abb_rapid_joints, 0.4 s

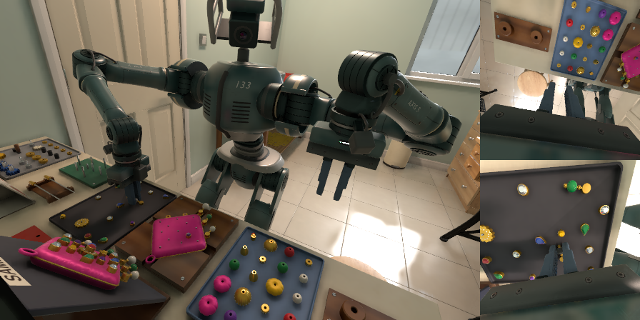R joints 104 30 -117 109 -85 67 -27, 414 -108 19, 1 0 -100, -98 -22 -1, 11. L joints 96 83 -69 117 104 -113 41, 333 385 210, -1 -1 -100, 7 -100 1, 20. Torso joints 328. Base. Camera 740 411 451, -78 -43 -46, -51 86 7
T_ROB_R: MoveAbsJ [103.8,30.3,-117.1,109.1,-85.3,67.4,-27.3], vmax, fine, tool0;
T_ROB_R: g_MoveTo 11.3;
T_ROB_L: MoveAbsJ [95.5,83.4,-68.8,117.2,104.3,-113.1,40.8], vmax, fine, tool0;
T_ROB_L: g_MoveTo 20.0;
Set_torso [328.1];
Set_base [0.0,0.0,0.0];

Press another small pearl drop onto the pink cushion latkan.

T_ROB_R: MoveAbsJ [105.0,30.5,-116.1,109.4,-83.8,68.7,-27.1], vmax, fine, tool0;
T_ROB_R: g_MoveTo 0.0;
Set_base [-0.2,-0.2,0.0];
